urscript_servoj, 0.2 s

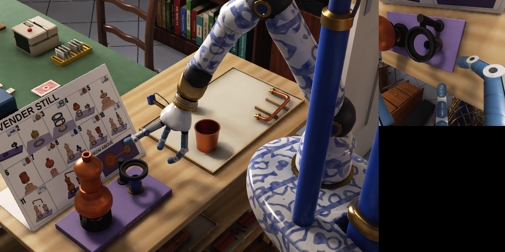R joints -50 25 -16 128 72 31 62, 345 326 129, -1 47 -88, -1 -88 -47, 110, tips 0 -117 123, 31 18 146, -31 18 146. Torso joints 528. Base. Camera -781 841 1221, 68 -37 -63, -48 -88 0
servoj([-0.8769, 0.4354, -0.2820, 2.2332, 1.2618, 0.5349, 1.0849])
rq_move(58)
set_thumb([0.000, -0.117, 0.123])
set_index([0.031, 0.018, 0.146])
set_middle([-0.031, 0.018, 0.146])
set_torso([0.528])
set_base([0.000, 0.000, 0.0000])

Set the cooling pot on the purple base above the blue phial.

servoj([-0.8789, 0.4274, -0.3187, 2.2232, 1.1517, 0.5549, 1.1090])
rq_move(34)
set_thumb([0.000, -0.076, 0.146])
set_index([0.052, 0.031, 0.146])
set_middle([-0.053, 0.030, 0.146])
